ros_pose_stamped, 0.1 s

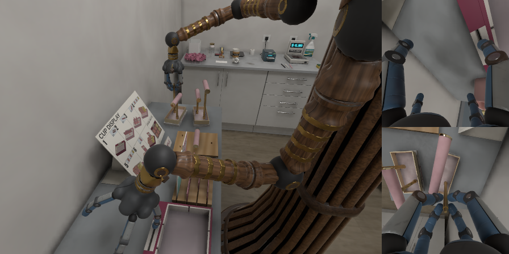R 616 -502 208, 0 0 -100, 81 -59 -1, 21, tips 0 -21 179, 21 0 179, 0 20 179, -19 0 178. L 604 338 118, 46 8 -88, -86 -22 -47, 195, tips 0 110 179, 110 0 179, 0 -110 179, -110 0 179. Base. Camera 352 667 719, 11 -82 -56, -99 -14 2
right_pose: {position: {x: 0.6157, y: -0.5020, z: 0.2078}, orientation: {x: -0.892, y: -0.452, z: 0.001, w: 0.002}}
right_gripper: {position: 0.0213}
right_thumb: {thumb_x: 0.0000, thumb_y: -0.0207, thumb_z: 0.1786}
right_index: {index_x: 0.0206, index_y: 0.0000, index_z: 0.1786}
right_middle: {middle_x: 0.0002, middle_y: 0.0202, middle_z: 0.1791}
right_ring: {ring_x: -0.0193, ring_y: 0.0005, ring_z: 0.1783}
left_pose: {position: {x: 0.6040, y: 0.3378, z: 0.1179}, orientation: {x: -0.763, y: 0.599, z: -0.161, w: 0.181}}
left_gripper: {position: 0.1954}
left_thumb: {thumb_x: 0.0000, thumb_y: 0.1098, thumb_z: 0.1788}
left_index: {index_x: 0.1098, index_y: 0.0000, index_z: 0.1788}
left_middle: {middle_x: 0.0000, middle_y: -0.1098, middle_z: 0.1788}
left_ring: {ring_x: -0.1098, ring_y: 0.0000, ring_z: 0.1788}
base: {forward: 0.0000, left: 0.0000, turn_left: 0.000}

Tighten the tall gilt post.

right_pose: {position: {x: 0.6159, y: -0.5031, z: 0.2075}, orientation: {x: -0.781, y: -0.624, z: 0.002, w: 0.003}}
right_gripper: {position: 0.0211}
right_thumb: {thumb_x: 0.0000, thumb_y: -0.0208, thumb_z: 0.1787}
right_index: {index_x: 0.0207, index_y: -0.0001, index_z: 0.1788}
right_middle: {middle_x: 0.0002, middle_y: 0.0204, middle_z: 0.1791}
right_ring: {ring_x: -0.0193, ring_y: 0.0004, ring_z: 0.1778}
left_pose: {position: {x: 0.6039, y: 0.3377, z: 0.1179}, orientation: {x: -0.763, y: 0.598, z: -0.161, w: 0.182}}
left_middle: {middle_x: 0.0000, middle_y: -0.1099, middle_z: 0.1788}
left_ring: {ring_x: -0.1099, ring_y: 0.0000, ring_z: 0.1788}
base: {forward: 0.0002, left: 0.0001, turn_left: 0.000}
